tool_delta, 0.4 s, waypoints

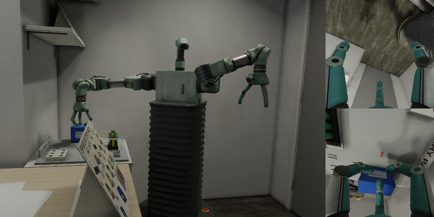R -481 336 1606, 0 100 0, -99 0 12, 30, tips 0 -23 133, 20 11 132, -20 11 132. L 470 136 1329, 0 100 0, -93 0 36, 142, tips 0 82 147, 71 -41 147, -71 -41 147. Base. Camera 470, 0 13 99, 100 -3 0

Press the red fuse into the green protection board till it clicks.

R507494589500500468500t500500500i500500500m500500500 L500500500 B500500500
